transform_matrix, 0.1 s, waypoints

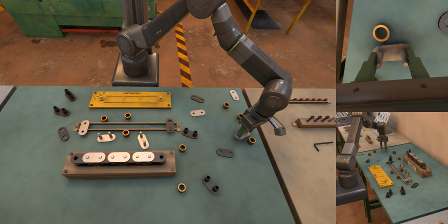R 497 497 36, 0 0 -100, 43 -90 0, 50. Base. Camera 837 140 626, -60 5 -80, 2 100 5
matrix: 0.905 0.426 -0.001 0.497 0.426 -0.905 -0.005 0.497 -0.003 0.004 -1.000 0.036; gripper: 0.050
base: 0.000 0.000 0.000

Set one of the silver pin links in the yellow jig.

matrix: 0.905 0.426 0.003 0.493 0.426 -0.905 -0.001 0.490 0.002 0.003 -1.000 0.074; gripper: 0.040
